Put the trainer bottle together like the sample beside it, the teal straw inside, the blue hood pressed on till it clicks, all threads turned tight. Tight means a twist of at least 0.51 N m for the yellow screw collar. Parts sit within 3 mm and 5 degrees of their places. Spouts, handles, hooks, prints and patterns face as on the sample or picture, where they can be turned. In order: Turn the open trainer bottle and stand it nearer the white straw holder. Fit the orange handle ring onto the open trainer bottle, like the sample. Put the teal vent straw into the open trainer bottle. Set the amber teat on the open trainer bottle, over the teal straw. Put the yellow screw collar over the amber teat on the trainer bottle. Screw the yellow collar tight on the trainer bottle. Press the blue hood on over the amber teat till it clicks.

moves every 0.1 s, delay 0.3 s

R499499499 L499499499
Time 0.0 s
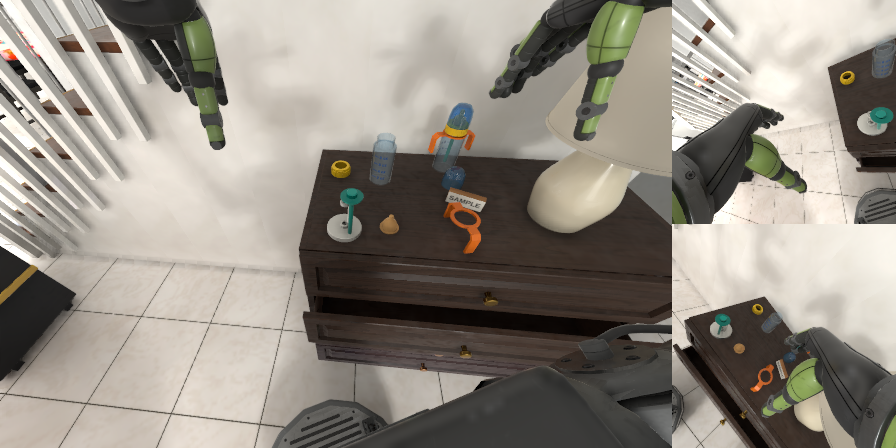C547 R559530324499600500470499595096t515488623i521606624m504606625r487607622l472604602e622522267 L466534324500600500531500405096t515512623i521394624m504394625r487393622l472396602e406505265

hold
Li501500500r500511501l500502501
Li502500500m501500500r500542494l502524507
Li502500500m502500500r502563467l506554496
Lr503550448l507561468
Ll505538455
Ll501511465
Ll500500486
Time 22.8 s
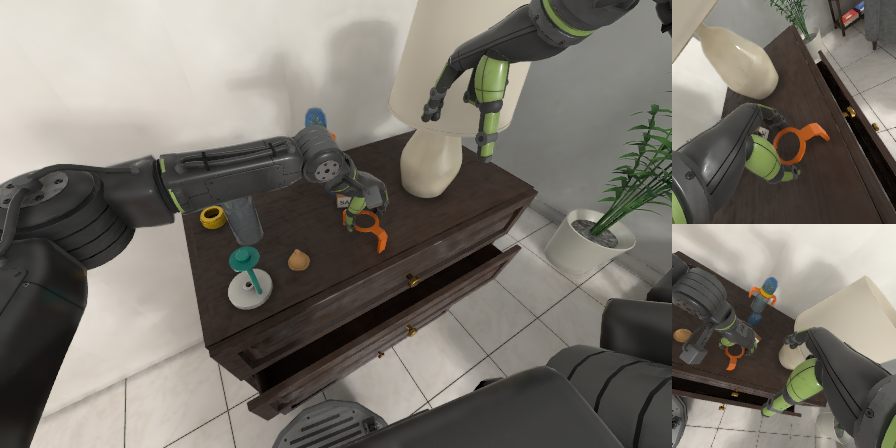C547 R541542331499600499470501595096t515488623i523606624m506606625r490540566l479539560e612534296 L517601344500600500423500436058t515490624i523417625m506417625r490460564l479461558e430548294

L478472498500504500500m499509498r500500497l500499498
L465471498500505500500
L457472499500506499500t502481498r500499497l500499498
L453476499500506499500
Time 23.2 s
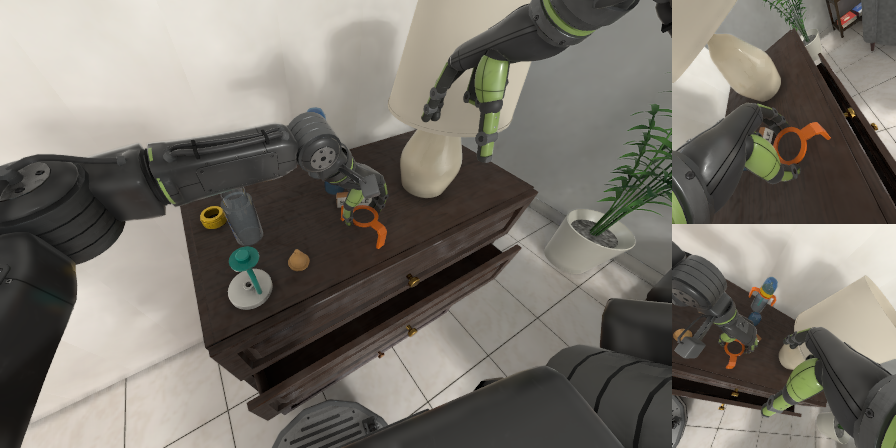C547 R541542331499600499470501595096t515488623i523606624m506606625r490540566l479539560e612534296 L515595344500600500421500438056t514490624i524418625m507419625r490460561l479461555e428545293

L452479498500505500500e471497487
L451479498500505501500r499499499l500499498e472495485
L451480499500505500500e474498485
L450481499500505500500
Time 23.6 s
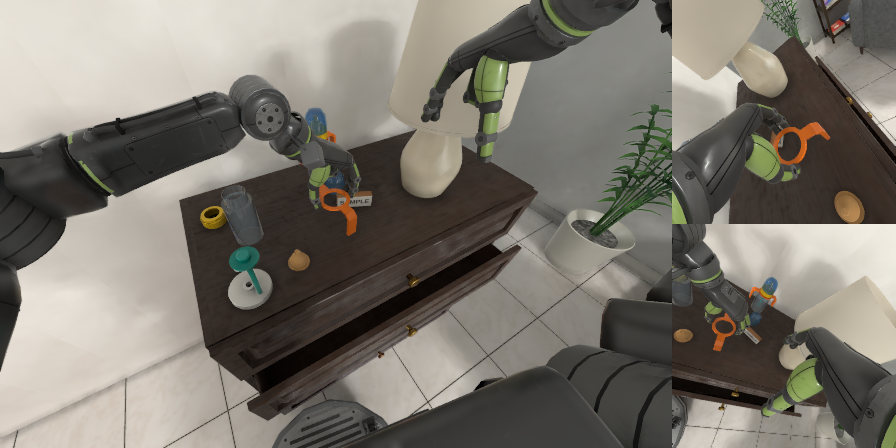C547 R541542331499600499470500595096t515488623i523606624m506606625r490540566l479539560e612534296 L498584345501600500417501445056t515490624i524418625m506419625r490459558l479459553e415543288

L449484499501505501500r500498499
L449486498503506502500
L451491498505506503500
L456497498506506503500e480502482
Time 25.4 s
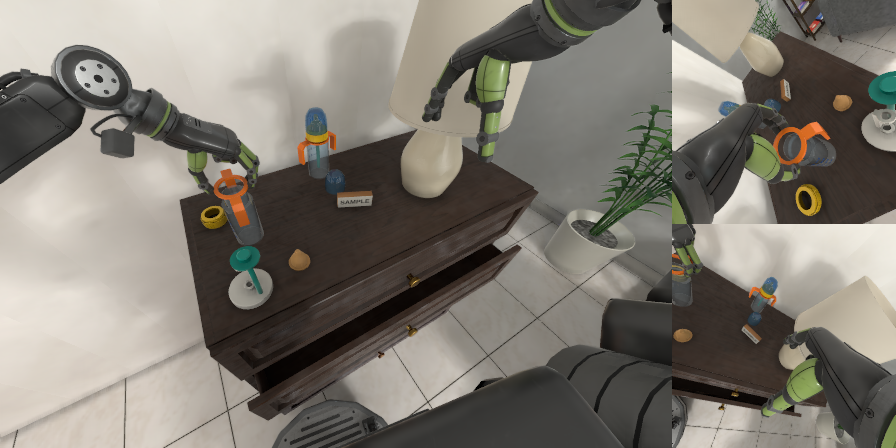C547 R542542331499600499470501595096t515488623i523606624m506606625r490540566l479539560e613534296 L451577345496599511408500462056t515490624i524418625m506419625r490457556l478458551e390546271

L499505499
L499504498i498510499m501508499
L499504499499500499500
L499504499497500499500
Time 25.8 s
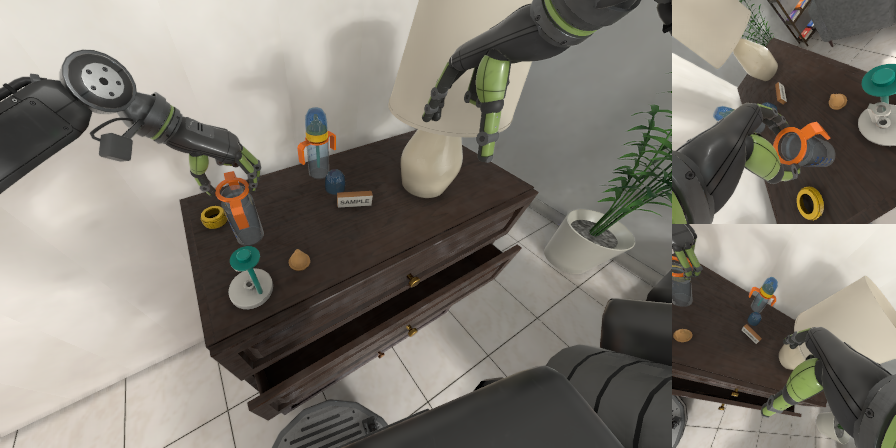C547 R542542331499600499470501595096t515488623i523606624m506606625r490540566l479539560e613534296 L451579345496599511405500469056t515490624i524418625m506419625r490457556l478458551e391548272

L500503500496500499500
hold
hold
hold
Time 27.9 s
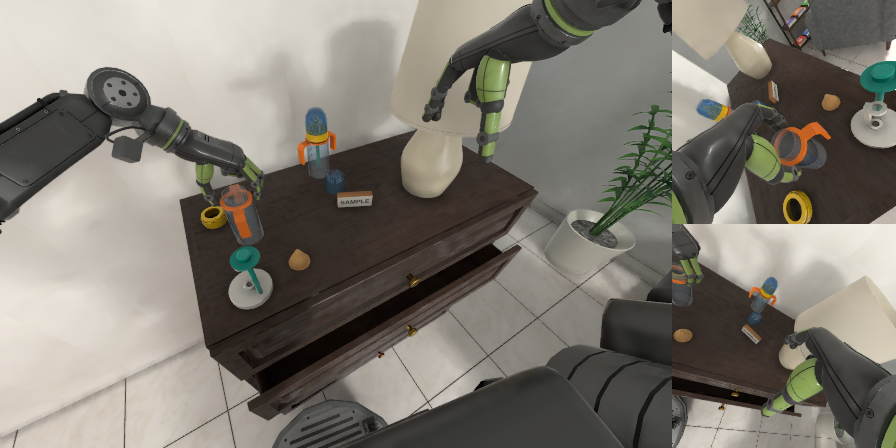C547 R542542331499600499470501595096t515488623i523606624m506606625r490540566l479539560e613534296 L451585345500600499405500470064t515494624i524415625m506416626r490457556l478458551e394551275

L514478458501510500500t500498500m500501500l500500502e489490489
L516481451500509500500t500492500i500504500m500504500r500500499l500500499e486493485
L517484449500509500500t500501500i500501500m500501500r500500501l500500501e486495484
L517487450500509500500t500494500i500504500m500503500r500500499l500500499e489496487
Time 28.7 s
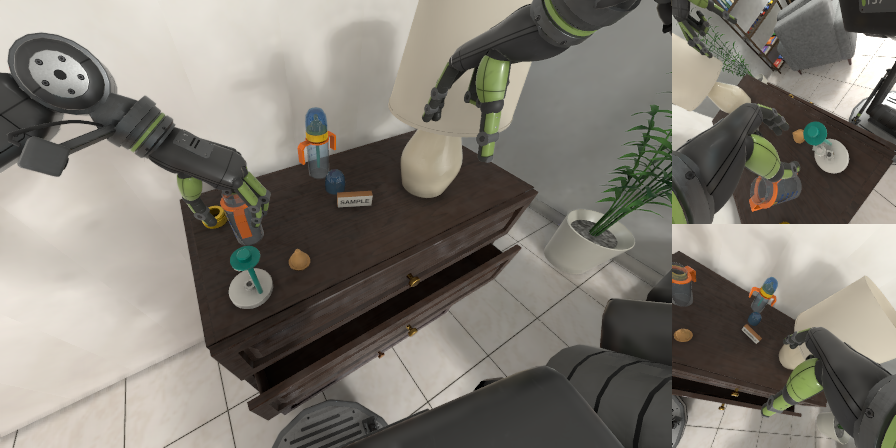C547 R542542331499600499470500595096t515488623i523606624m506606625r490540566l479539560e613534296 L462572315500600501400500493052t515486625i524419626m506419625r490460565l479461559e386546267

L500503498
L499501499500500500500
hold
hold
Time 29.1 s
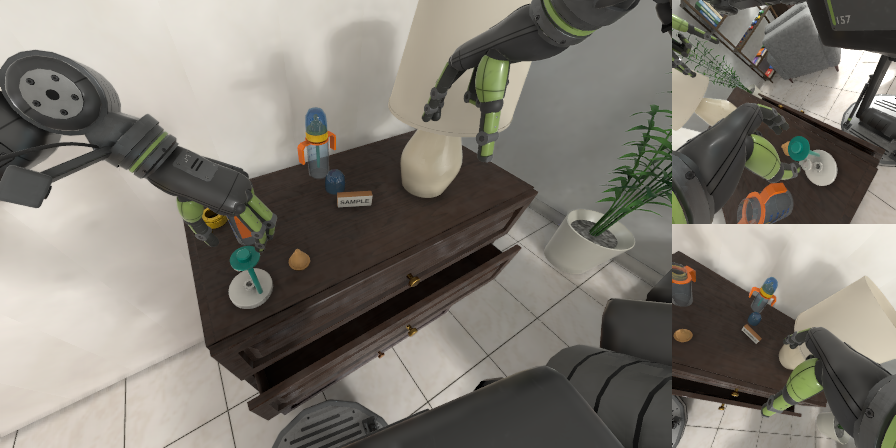C547 R542542331499600499470501595096t515488623i523606624m506606625r490540566l479539560e613534296 L465574307500600500400500502056t515488624i524418626m506417625r490460566l478461560e385547265

L500499499
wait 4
L500504498
L500509498
L500513498
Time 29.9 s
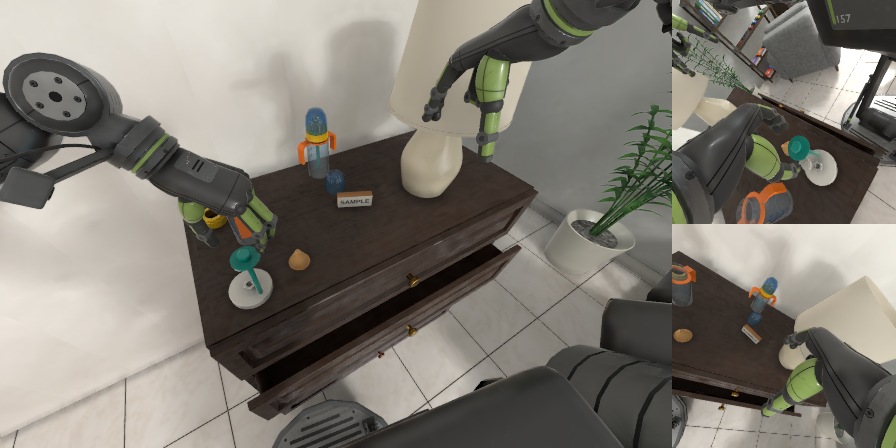C547 R542542331499600499470500595096t515488623i523606624m506606625r490540566l479539560e613534296 L465574308500600500400500502056t515489624i524418626m506417625r490460566l478461560e385547265

L501514498
L500512498
L500509498t500495500i500505500m500505500
L500506499
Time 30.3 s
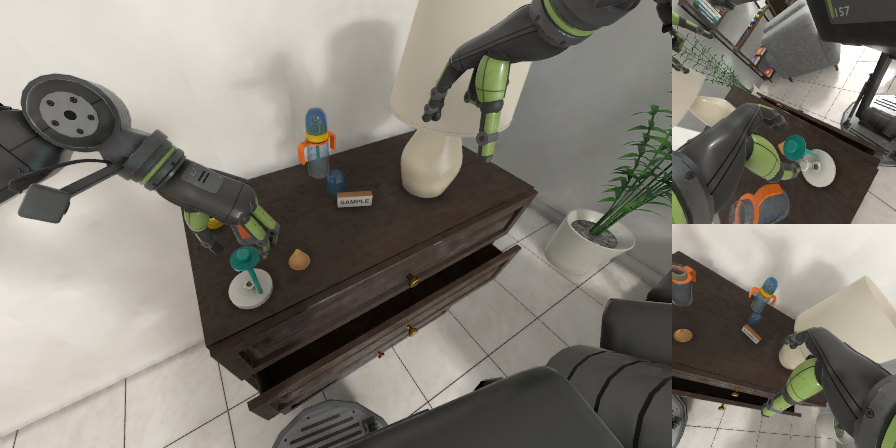C547 R542542331499600499470500595096t515488623i523606624m506606625r490540566l479539560e613534296 L465578307500600500400500502056t515489624i524418626m506417625r490460566l478461560e384549265

L499503499t500495500i500505500m500505500
Lt500496500i500505500m500505500
Lt500496500i500505500m500505500
Lt500496500i500505500m500505500
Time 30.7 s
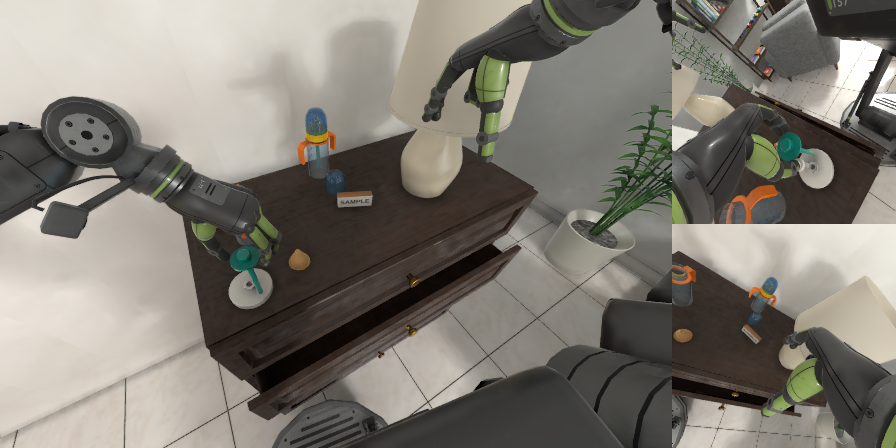C547 R542542331499600499470501595096t515488623i523606624m506606625r490540566l479539560e613534296 L465582307500600500400500502048t515485625i524422626m506422625r490460566l478461560e384551265

Lt500500499i500501500m500501500
Lt500496499i500502499m500501499r500500499l501500499
Lr500500497l501499498
Lt500495500m500502500l501500497
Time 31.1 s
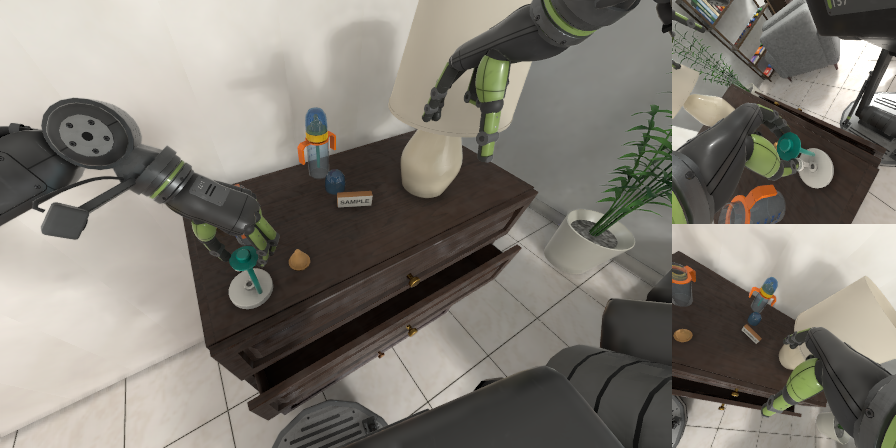C547 R542542331499600499470501595096t515488623i523606624m506606625r490540566l479539560e613534296 L465582307500600500400500502042t515483625i524426626m506426626r490460566l478461560e384552265

Lm500502500r500500497l500500498
hold
hold
L500496499
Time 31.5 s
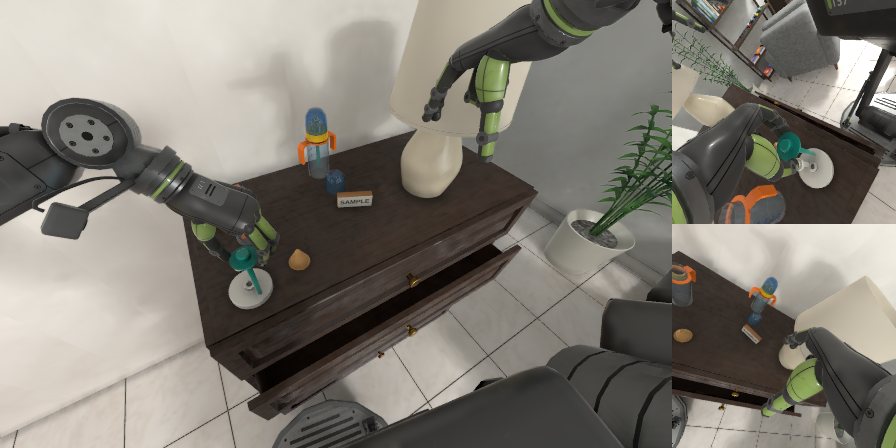C547 R542542331499600499470501595096t515488623i523606624m506606625r490540566l479539560e613534296 L465582307500600500400500502042t515483624i524426625m506426625r490460564l479461557e384552265

L500491499
L500480498
L499468498t501496499r500499499l500499499e503481502
L498456501500498500500
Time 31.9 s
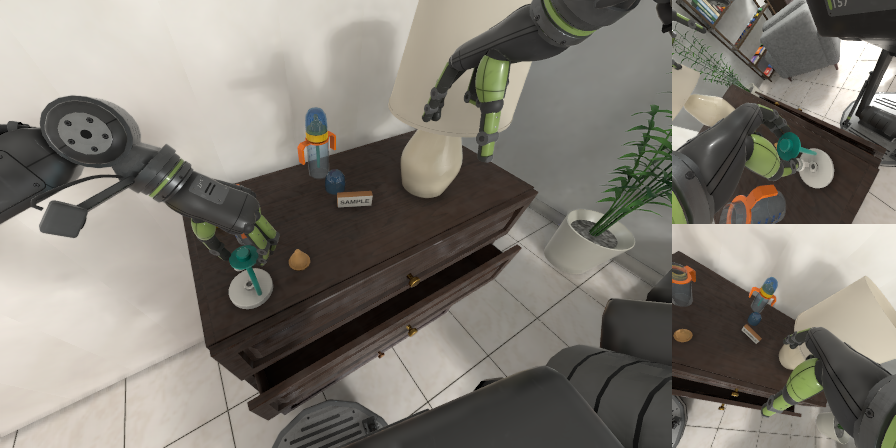C547 R542542331499600499470501595096t515488623i523606624m506606625r490540566l479539560e613534296 L465581307500600500400500502042t515483624i524426625m506426625r490460562l479461557e384551265

L496451507500496500500
L491456520500492500500
L486464534500489500500
L482471542500488500500e514482510
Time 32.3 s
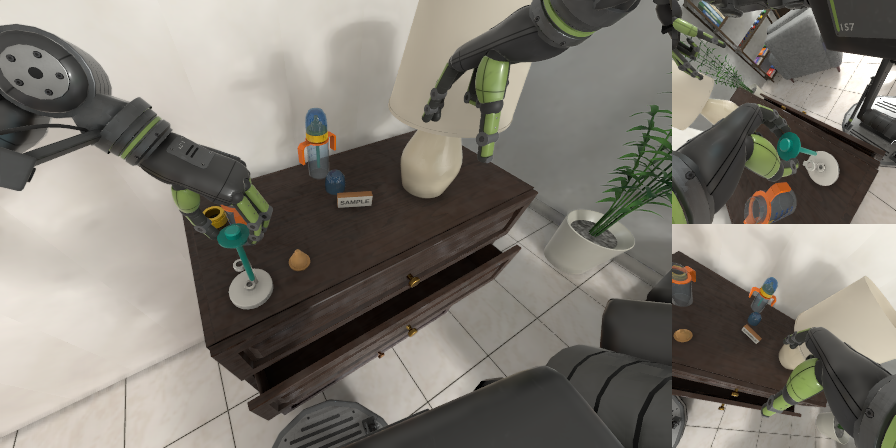C547 R542542331499600499470500595096t515488623i523606624m506606625r490540566l479539560e613534296 L465566308500600500400500500042t515482624i524426625m506426625r490459562l478460556e385544266

L481476545500487500500e516483511
L481480546500487500500e519485513
L482484545501487500500
L485493536501488501500
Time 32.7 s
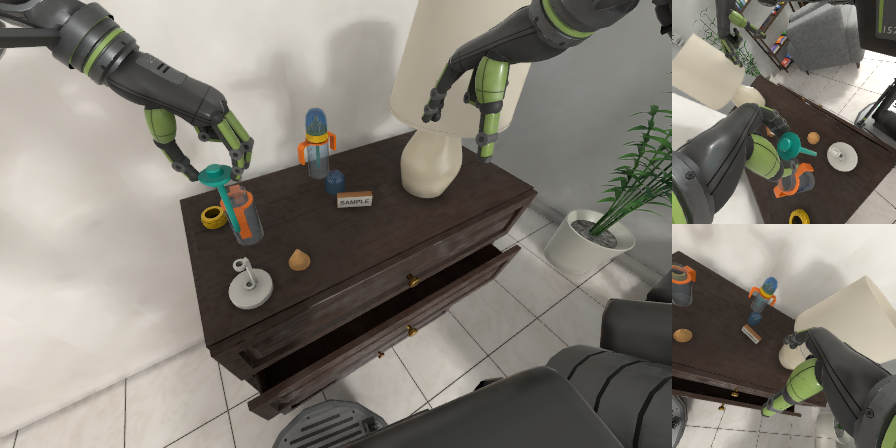C547 R542542331499600499470501595096t515488623i523606624m506606625r490540566l479539560e613534296 L459551324500600500401500483042t515483624i524426625m506426625r490459562l478460556e391536270

L489502526501489501500
L494506513
L497505503501498500500
hold
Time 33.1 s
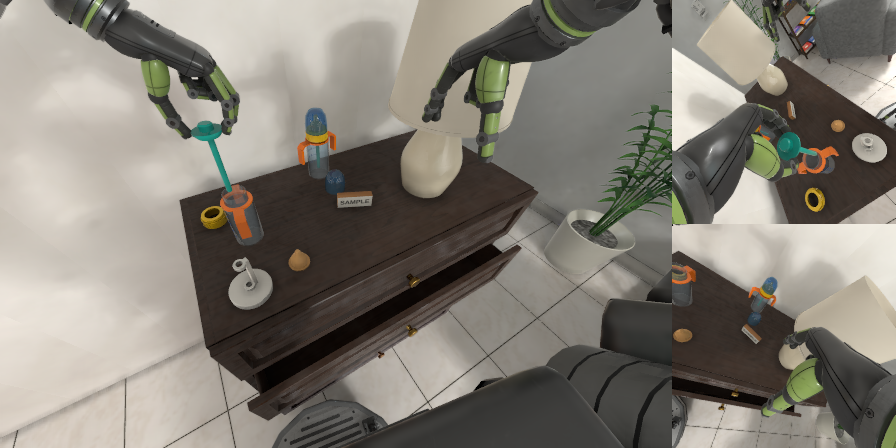C547 R542542331499600499470501595096t515488623i523606624m506606625r490540566l479539560e613534296 L452547342500600499406500465042t515482624i524426625m506426625r490459561l478460556e399531275

hold
hold
hold
hold
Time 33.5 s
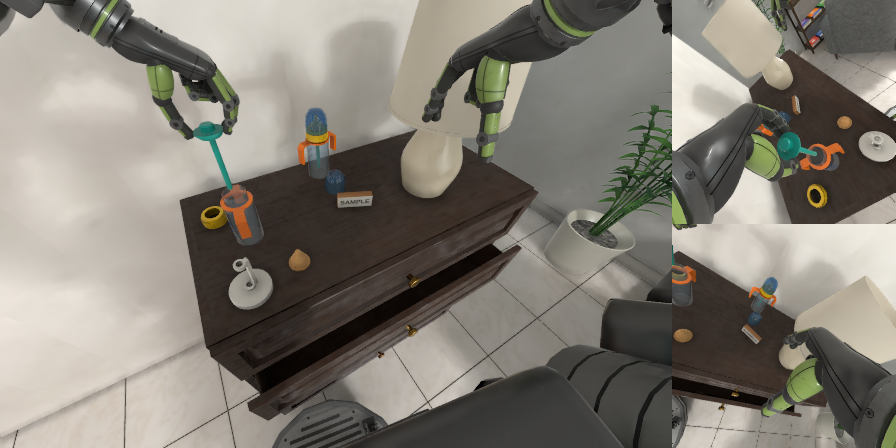C547 R542542331499600499470500595096t515488623i523606624m506606625r490540566l479539560e613534296 L451548345500600500408500461042t515482624i524426625m506426625r490459561l478460556e399531276

hold
L500506498500500501500
L500515499500500502500
L500526499500500502500
L500535499e491515497
L499540499
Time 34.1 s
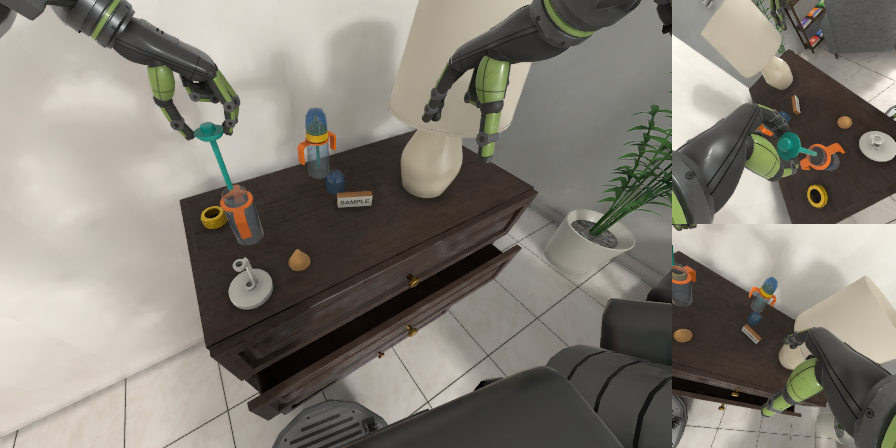C547 R542542331499600499470501595096t515488623i523606624m506606625r490540566l479539560e613534296 L451550345499600500408499461042t515482624i524426625m506426625r490459561l478460556e399532276

L499540498500500500500
L499533498
L500523499
L499513499
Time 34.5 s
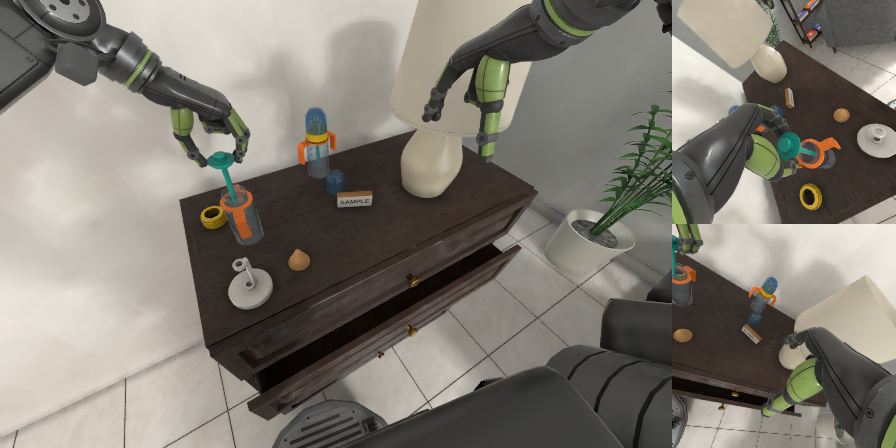C547 R542542331499600499470501595096t515488623i523606624m506606625r490540566l479539560e613534296 L451564345497600500408498461042t515482624i524426625m506426625r490459561l478460556e395538275

L499507498
hold
hold
hold
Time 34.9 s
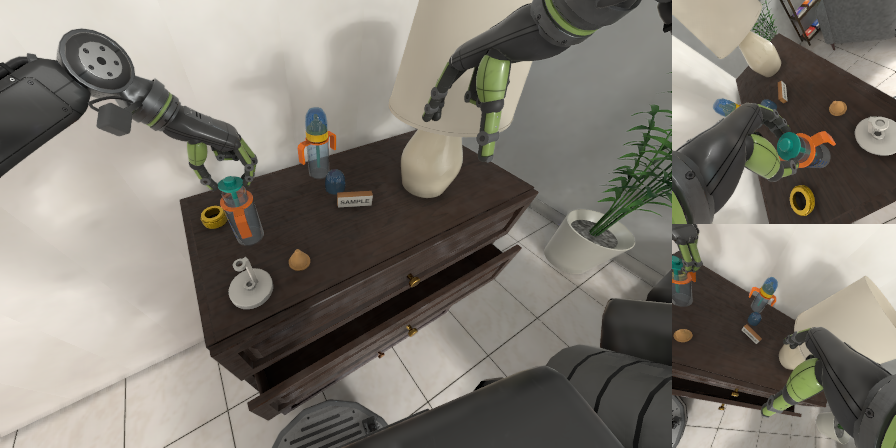C547 R542542331499600499470501595096t515488623i523606624m506606625r490540566l479539560e613534296 L451576345497600500408497461042t515482624i524426625m506426625r490459561l478460556e393545274

L499502498
L499506498501500500500
L499507498
L499505498
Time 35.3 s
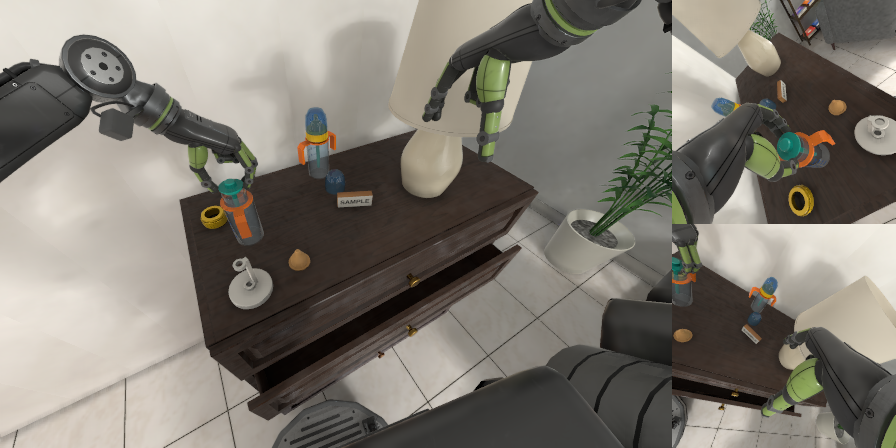C547 R542542331499600499470500595096t515488623i523606624m506606625r490540566l479539560e613534296 L451577345497600500408498461042t515482624i524426625m506426625r490459561l478460556e393545274

L499503498
Rt500505501i500493501m500494500 L499502499t500497500
R497501498500498500500t500512501i500485501m500488500 Lt500499500i500501500m500501500
R493504498500496500500t500513501i501486501m500488500 Lt500501500i500499500m500499500
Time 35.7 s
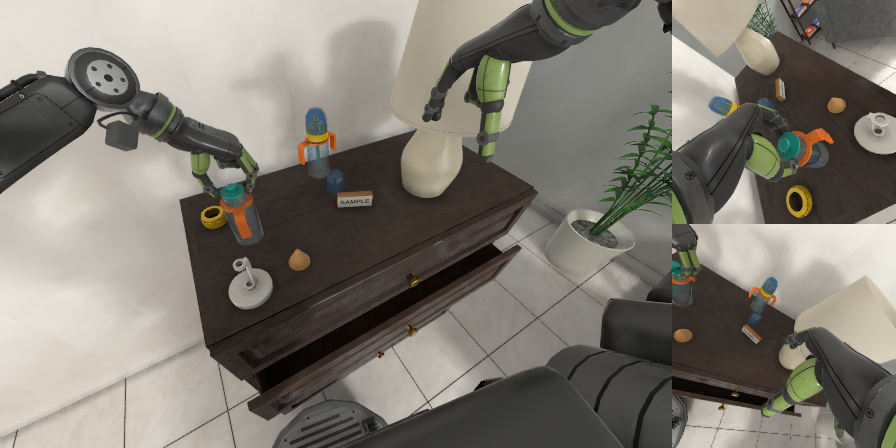C547 R542542331499600499470501595096t515488623i523606624m506606625r490540566l479539560e613534296 L451579344497600501408498461041t515482624i524426625m506426625r490459561l478460556e392547274

R481513498500493500500t500513500i501489500m500488500 Lt500503500i500496500m500496500
R469523497500490500500t500512500i500489500m500488500 Lt500505500i500494500m500494500
R462530496500488500500t500513500i500489500m500488500 L499498498t500511500i500489500m500486500r500500502l500500501
R458532496501489500500t500506500i500500499 L499492498500499500500t500508500m500490500r500501503l500500502
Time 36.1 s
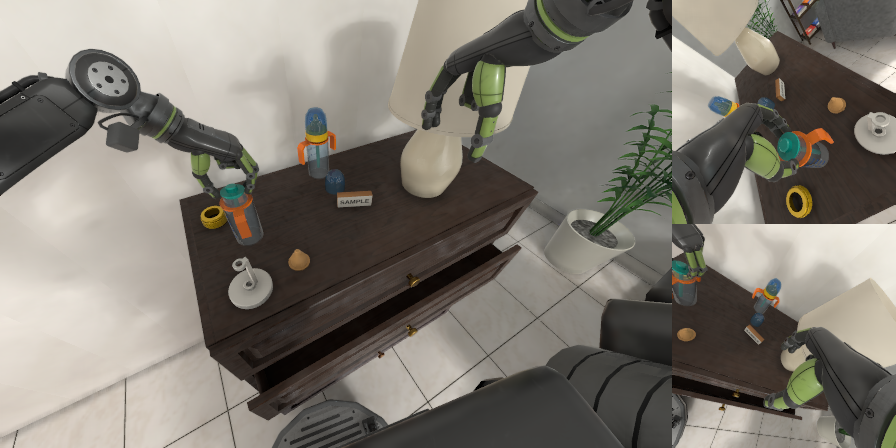C547 R539543331499600499466500594077t515500624i524591626m506594625r490540566l479539560e613534297 L451580345497600501408498461043t515484624i524425625m506426625r490459561l478460556e392547274

R458533495501490500500t500511499i500496499m500495499r500500499l500500499 L499480499500498500500r500501503e502487500
R458534495500490500500t500502500i500496500m500496500 L496471501500497500500t500503500i500496500m500497500r500500502l500500502e503483500
R458533495500490501500t500501500i500498500m500498500 L484472507501492500500t500504500i500496500m500497500r500500502e501484498
R458534496501490501500t501516497i499492499m500490498r500500498l500500499e474505522 L470480514501486499500
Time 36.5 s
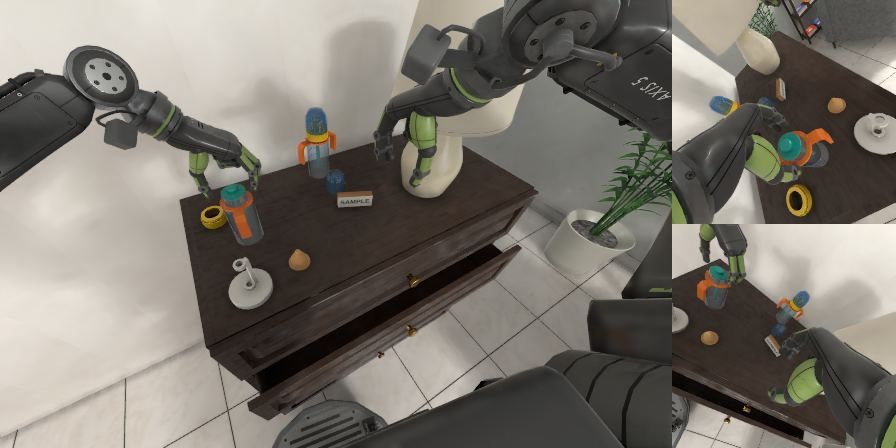C547 R522557330500600499451501587054t515513624i524582625m506581625r490540566l479539560e608535303 L451578344497600501408498460064t515493624i524414625m506413625r490460564l478460557e392547273

R458534496501490500500t500500501i500499500m501500500r500500501l500500501e472505522 L461498518500483499500l500501501
R458534496501490500500t500509499i500494500m500495499r500500499l500500499 L458516520500483499500l501501501
R459535497500490501500t499492501i500503501m500504501r500500501l500500501 L462532518500485499500
R461535497500489501500 L470540515500488499500
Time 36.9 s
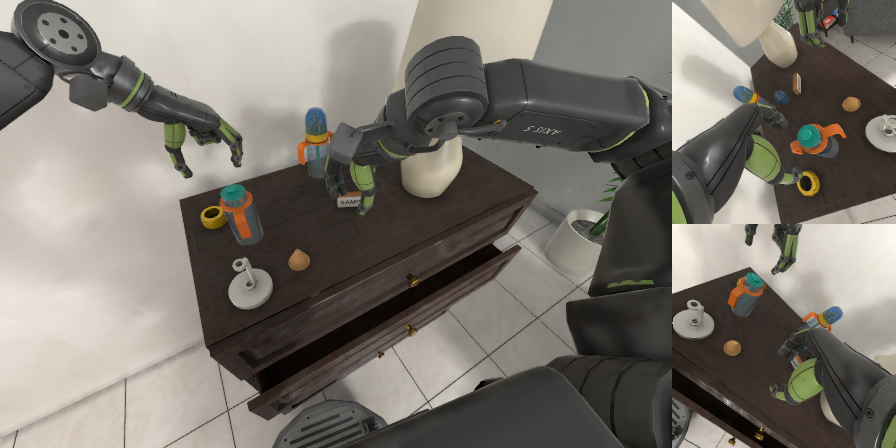C547 R504573329500600500438500578036t516523623i523575625m506574624r490540565l479539559e597537313 L442568349498600501415499447071t515496624i524410625m507410625r490460566l478460559e392540272

R467533497501489500500i500503500m500503501 L481545509500491499500
R474530497501490500500 L491547504500493499500
R486521498500494501500 L497540501
R496511499500497501500 L499530500e499511498
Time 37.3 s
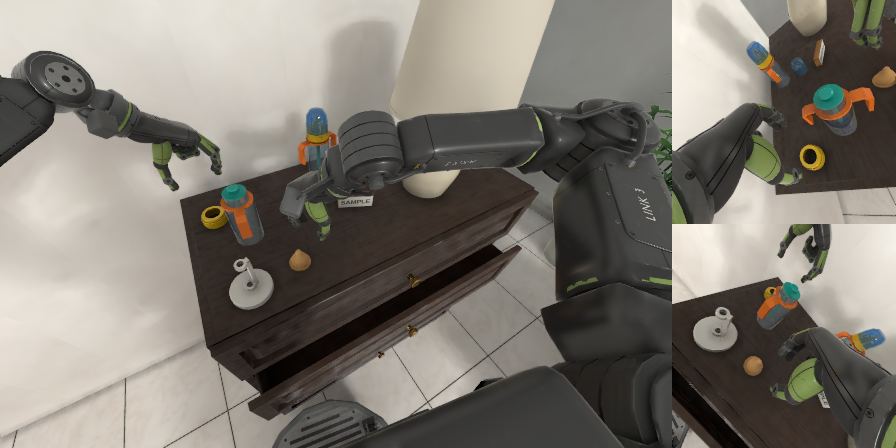C547 R487589327500600499425501567044t515518624i523577626m506577625r490540566l478539560e583542322 L427583357499600500428499430072t515497624i524410625m506410625r490460566l479461560e390546270

L501517499e500505499
R501500499 L502507499e501504500
L501502499
L501499499500499500500
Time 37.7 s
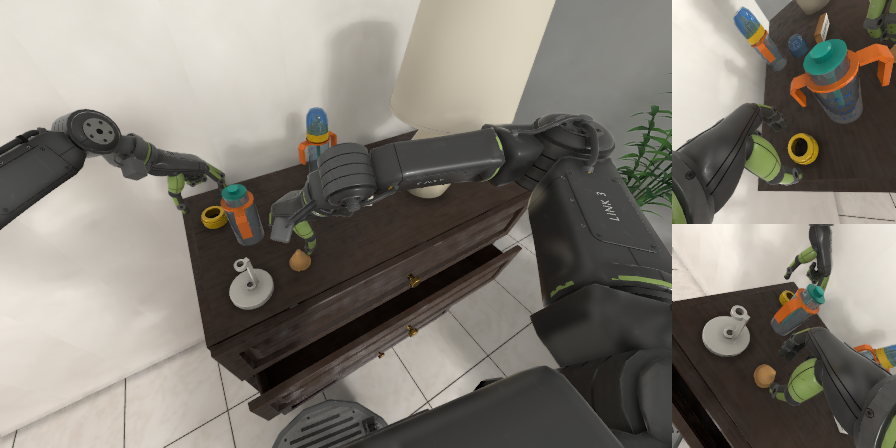C547 R481598327500600500420501560046t514517624i524577625m506577625r490540566l478539560e577548325 L425600358500600499432500427072t515497624i524410625m506410625r490460566l479461560e388555269

hold
hold
L500499499
hold
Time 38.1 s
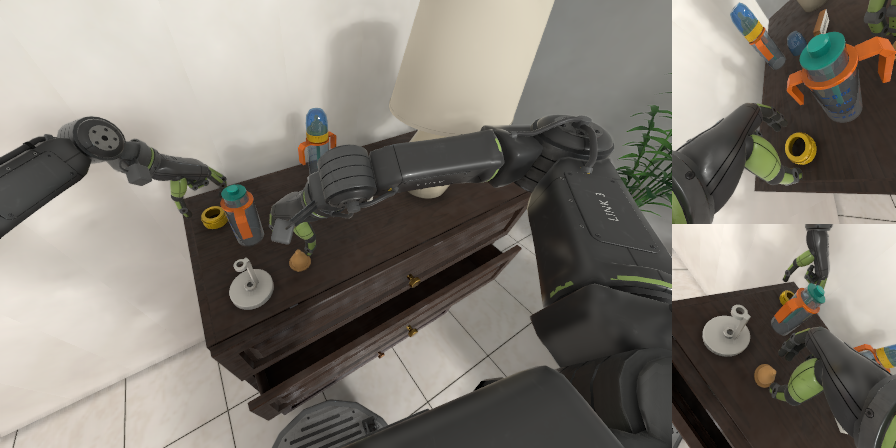C547 R481598327500600500420500560046t514517624i524577625m506577625r490540566l478539560e577548325 L425602358500600500432500426072t515497624i524410625m506410625r490460566l479461560e388556269

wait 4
R502499500 L502499499
hold
L502499499
hold
hold
R500506499
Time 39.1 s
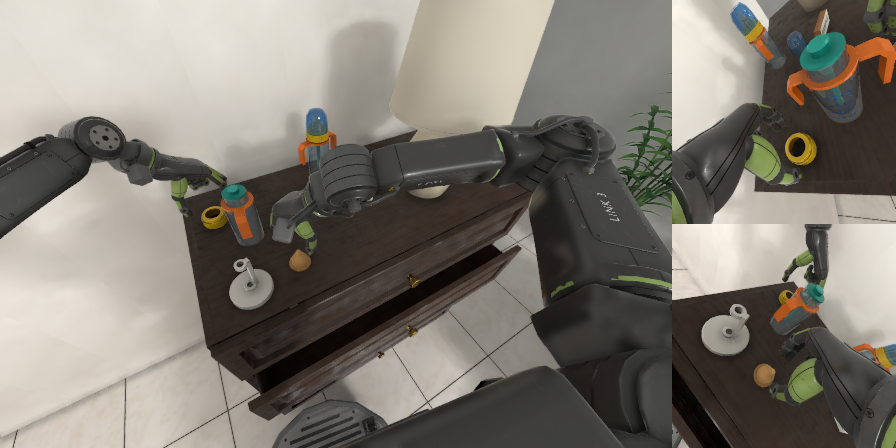C547 R481598327500600500420500560046t514517624i524577625m506577625r490540566l478539560e577548325 L426602358500600500432500426072t515497624i524410625m506410625r490460566l479461560e388556269

R500514499
R500519498
R500520499
R500517499
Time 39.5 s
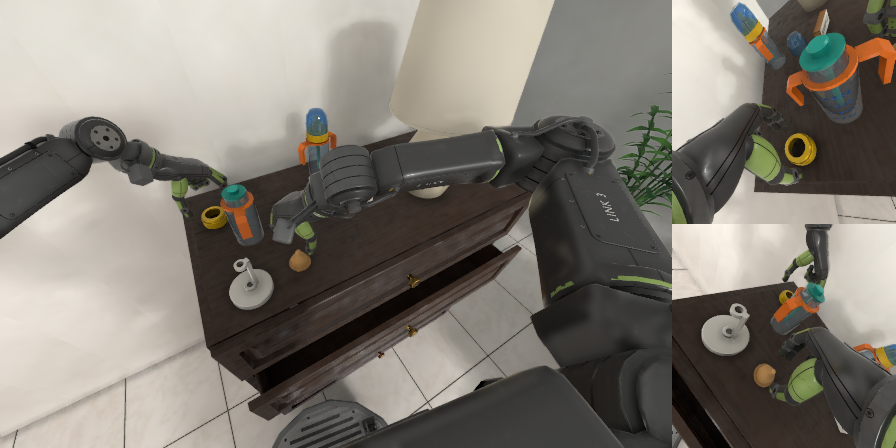C547 R481599327500600500420500560046t514517624i524577625m506577625r490540566l478539560e577549325 L426602358500600500432500426072t515497624i524410625m506410625r490460566l479461560e388556269

R501512499t501506500i500496500m500495500
R501508499
R501504499i500496500m500495500
R500502499t500504500i500496500m500495500
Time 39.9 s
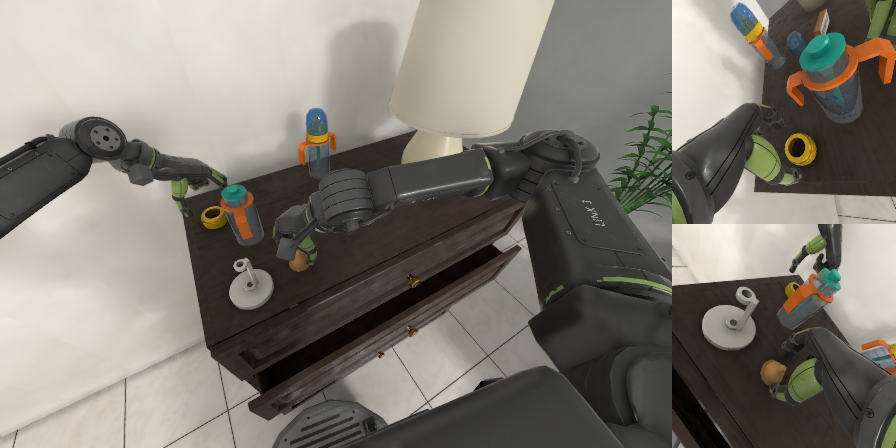C547 R481607327500600500420500560046t514517624i524577625m506577625r490540566l478539560e577554325 L426602358500600500432500426072t515497624i524410625m506410625r490460566l479461560e388556269

R500500499t500504500i500496500m500495500
Ri500496500m500495500
Rt500501500i500496500m500495500
Ri500501500m500499500
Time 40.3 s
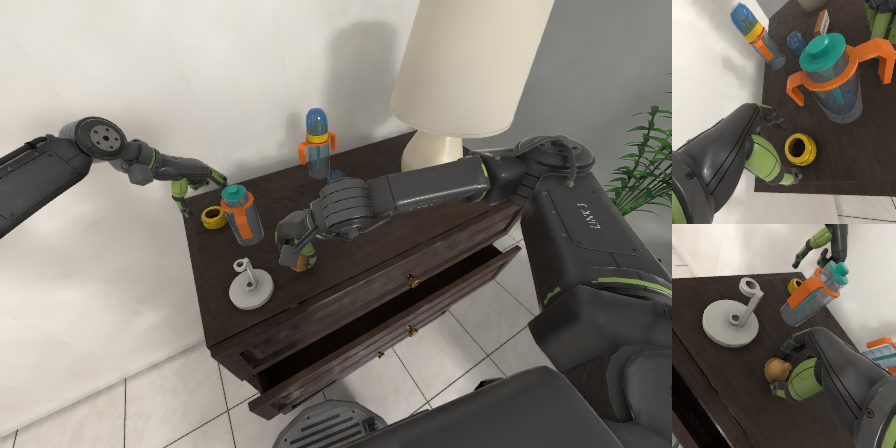C547 R481610327500600500420500560034t515523624i523572625m506571625r490540566l478539560e577556325 L426602358500600500432500426072t515497624i524410625m506410625r490460566l479461560e388556269

Rt500505499i500499500m500499499r500500499l501500498
Rr500500497
Rt500506499i500498500m500497499l501500497
Rr500500497
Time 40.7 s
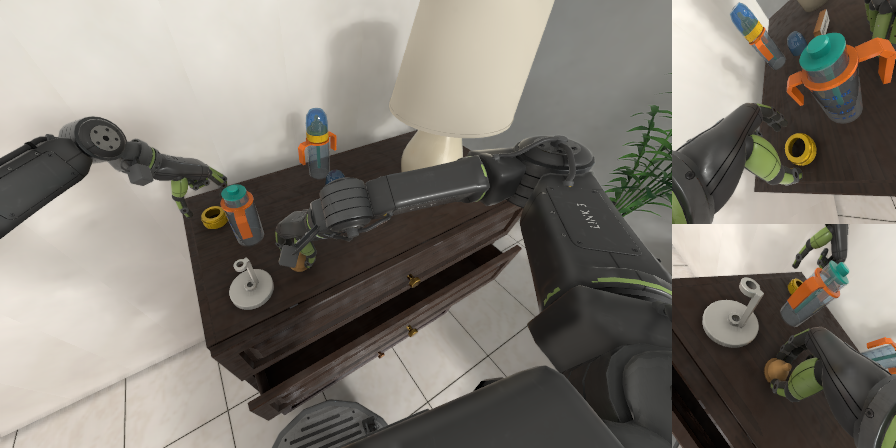C547 R481610327500600500420500560030t515523625i524569625m506568626r490540566l478539560e577556325 L426602358500600500432500426072t515497624i524410625m506410625r490460566l479461560e388556269

Rt500504499r500501498l500501498
hold
R501496499
R501491497
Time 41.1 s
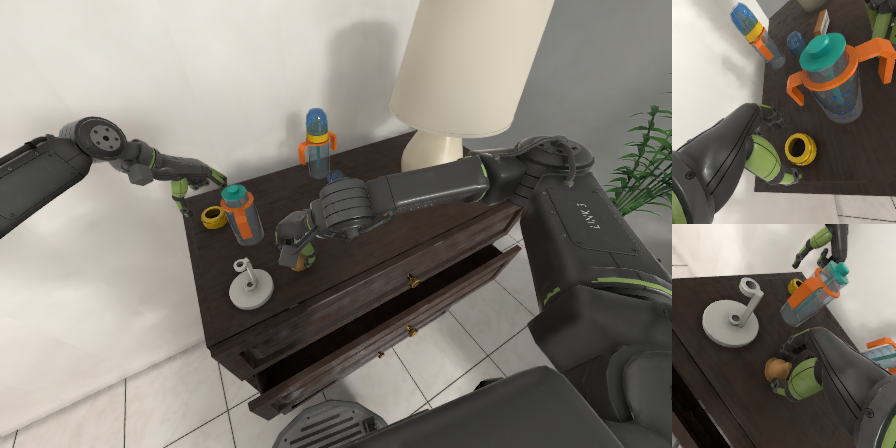C547 R481610327500600500420500560029t515525624i524569626m506568625r490540562l479539556e577556325 L426602358500600500432500426072t515497624i524410625m506410625r490460566l479461560e388556269

R502481493501501500500
R501471490501502500500
R493460491500504500500
R485454495500506500500e479470504
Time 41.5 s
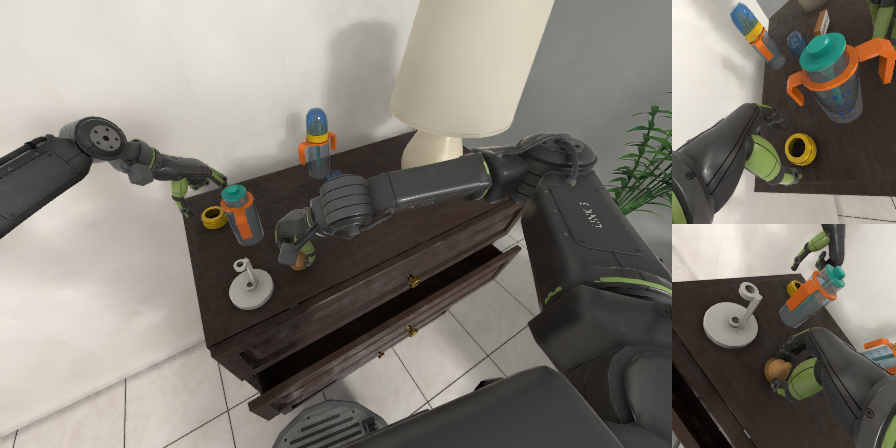C547 R481608326500600500420500560029t515525624i524569626m506568625r490541562l479540556e577555325 L426602358500600500432500426072t515497624i524410625m506410625r490460566l479461560e388556269

R477454503500506500500
R471456511500505500500
R468460518500505500500
R467464522500505500500
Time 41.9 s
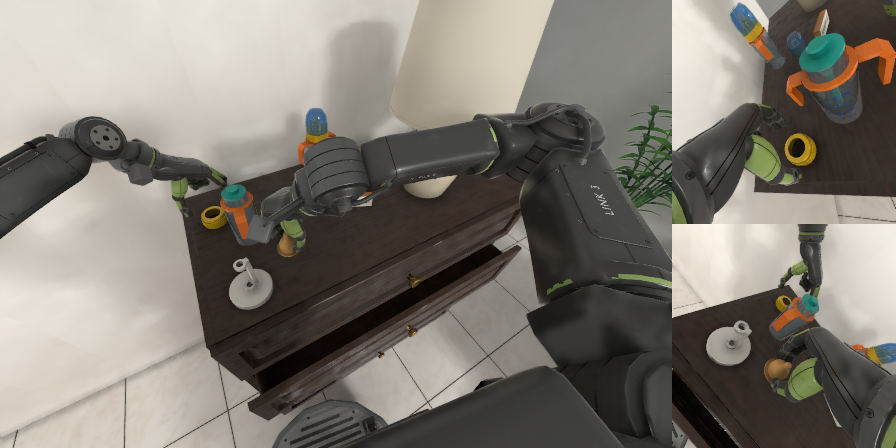C547 R477590324500600501425499566029t515525624i524569626m506568625r490541562l479540556e572545326 L426601358500600500432500426072t515497624i524410625m506410625r490460566l479461560e388556269

R466469526500505500500
R467476529500505500500
R474488527501504501500
R481497523501503501500
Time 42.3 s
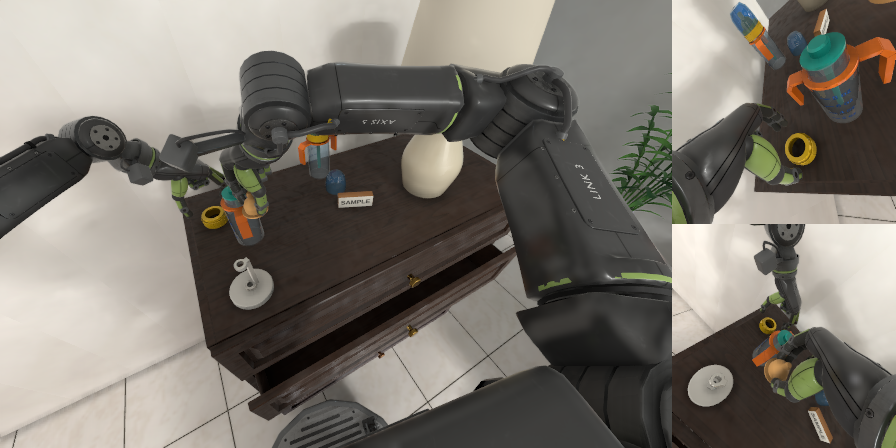C547 R462573333500600500430500571029t515525624i524569626m506568625r490541562l479540556e558535327 L426602358500600500432500426072t515497624i524410625m506410625r490460566l479461560e388556269

R491502514
R498503505
R501502500
hold
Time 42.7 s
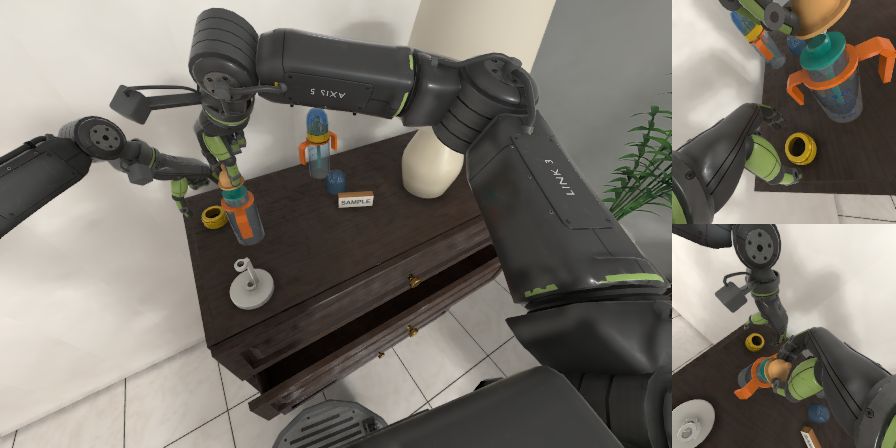C547 R451569344500600500434500575029t515525624i524569626m506568625r490541562l479540556e545532326 L426602358500600500432500426072t515497624i524410625m506410625r490460566l479461560e389556269

hold
hold
hold
hold
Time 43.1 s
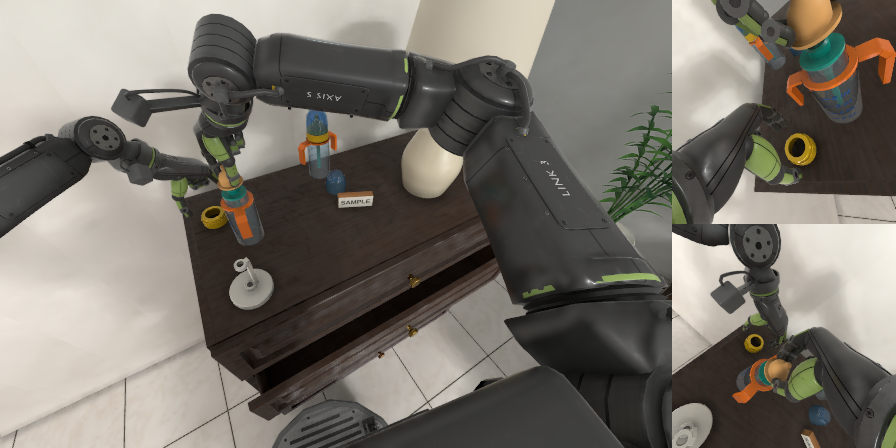C547 R451570344500600500434500575029t515525624i524569626m506568625r490541562l479540556e544533326 L426601358500600500432500426072t515497624i524410625m506410625r490460566l479461560e388556269

hold
R502499499
R503499499
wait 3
R501502500
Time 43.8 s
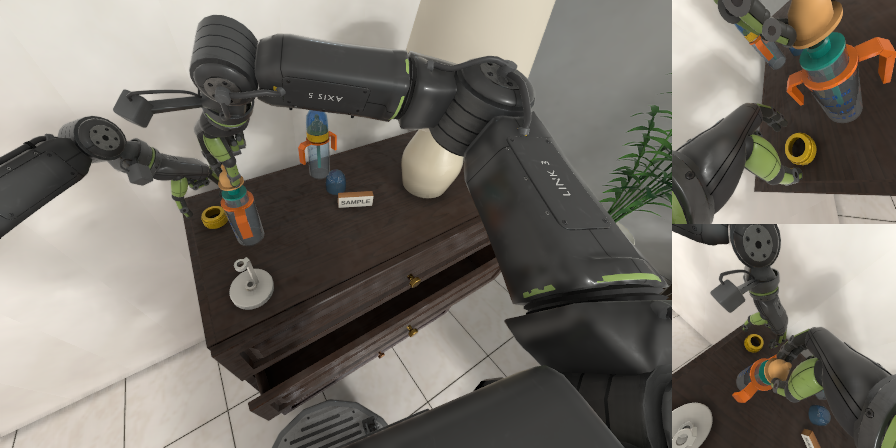C547 R451570344500600500434500575029t515525624i524569626m506568625r490541562l479540556e544533326 L426601358500600500432500426072t515497624i524410625m506410625r490460566l479461560e388556269

R500505501
R500507501
R501508500
R501507499
R501504499
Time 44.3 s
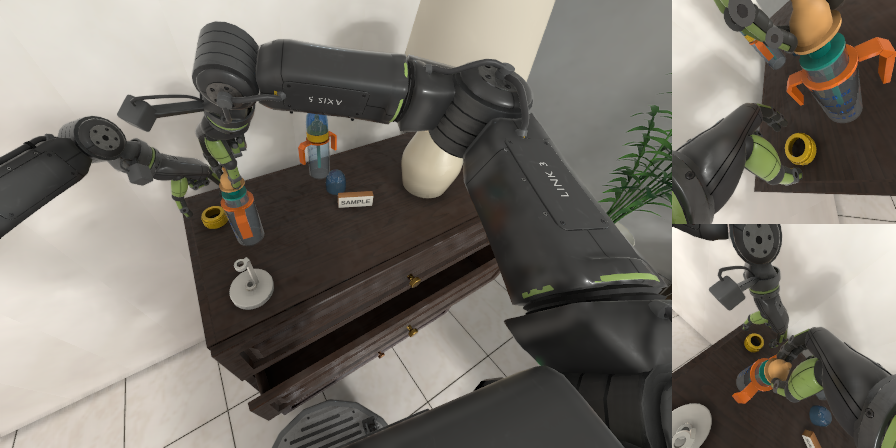C547 R451572345500600500434500575029t515525624i524569626m506568625r490541562l479540556e544534326 L426601358500600500432500426072t515497624i524410625m506410625r490460566l479461560e388556269

R501503499
hold
hold
hold
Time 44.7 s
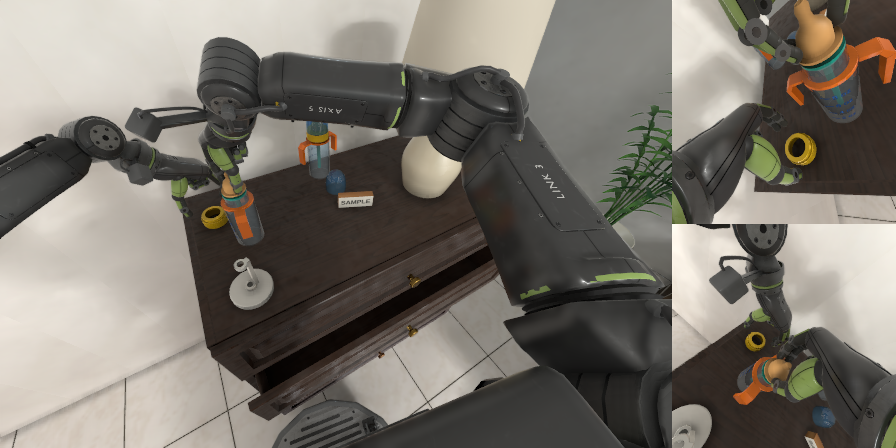C547 R451575345500600500434500575029t515525624i524569626m506568625r490541562l479540556e544535327 L426601358500600500432500426072t515497624i524410625m506410625r490460566l479461560e388556269

R502499499500501500500t501502500m500499500 L502504499
Rt499500500i500499500m500499500 L502510499501501501500
R501499499t500498500i500502500m500502500 L503514499
Rt500496500i500505500m500504500 L503515499
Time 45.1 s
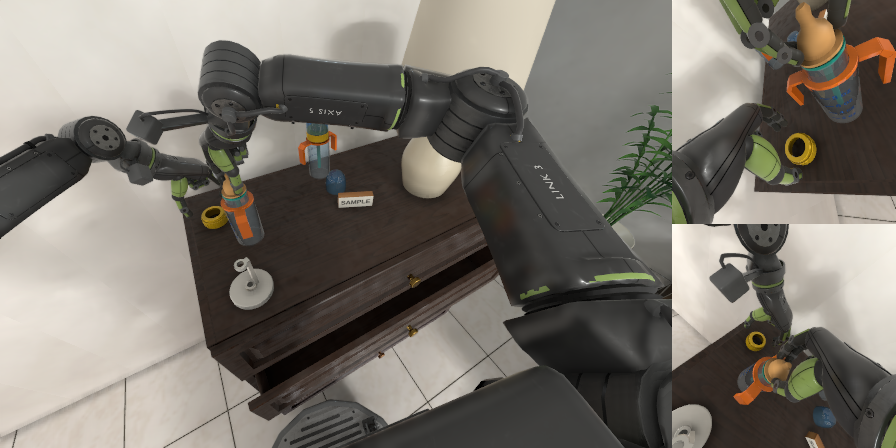C547 R451575345500600500434500575029t515525624i524569626m506568625r490541562l479540556e544536327 L426602358500600500432500426072t515497624i524410625m506410625r490460566l479461560e388556269

R501495499t500490500i500511500m500513500r500500501l500500501 L502512499
R502490499499500501500i500510500r500500502l500500502 L501509499t500494500i500506500m500505500
R504485500496502505500l500499502 L501506499
R508484502493505509500t500497500r500500502l500499502 Lt500494500i500506500m500505500
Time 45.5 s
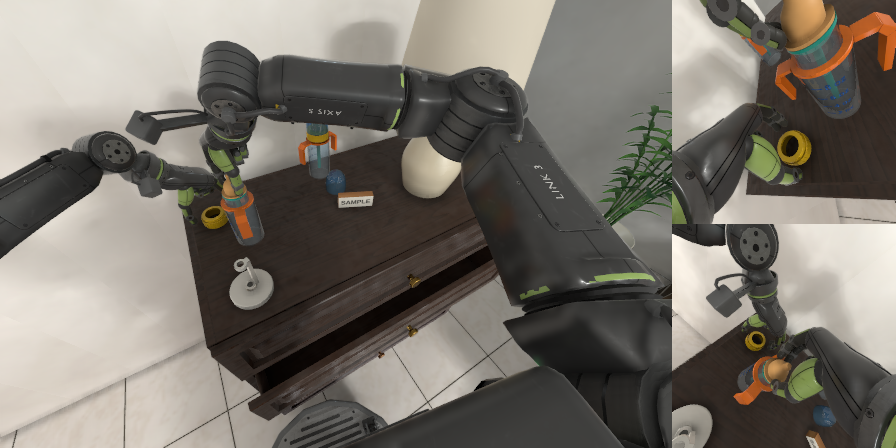C547 R451575345500600500435500576036t515521624i524573626m506571626r490541562l479540556e544536327 L427608358499600500431500427072t515497624i524410625m506410625r490460566l479461560e388559269

R512491503490506512500r500500502l500500502 L502500499t500495500i500506500m500505500
R514499504489506514500l500500502 Lt500495500i500506500m500505500
R515507505490507515500r500499502 Lt500495500i500505500m500505500
R516511505490507515500t500494500i500505500m500505500 Lt500501500i499500500m500505500
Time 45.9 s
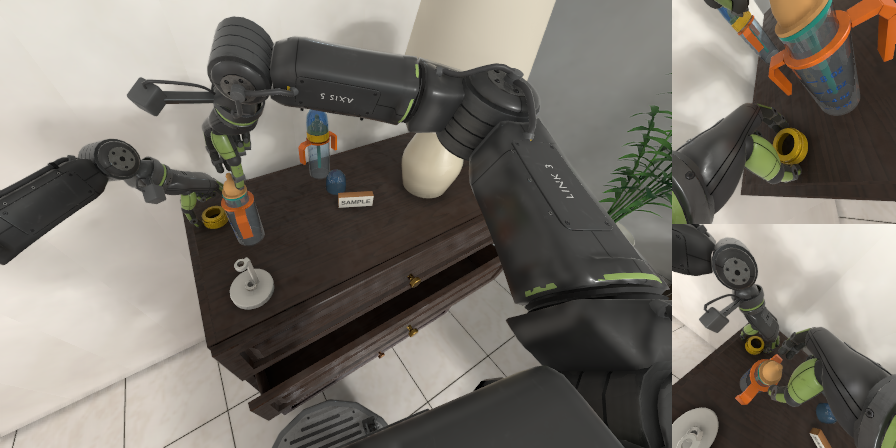C547 R453570346490599493438500579053t515513624i524581626m506581626r491541564l479539558e548535327 L427611358500600500432500427060t515491624i524417625m506415625r490460566l479461560e389560269

R516514504491507515500t500486500i500514500m500514500 Lt500501500m500502500
R516517504491507515500 Lt501486499i499506500m500505499r500500499l500500499
R516519504491507515500 Lt502471495i499513498m500511497r500500497l500500497
R516521504492507516500t500497500 Lt503462491i499518497m499516495
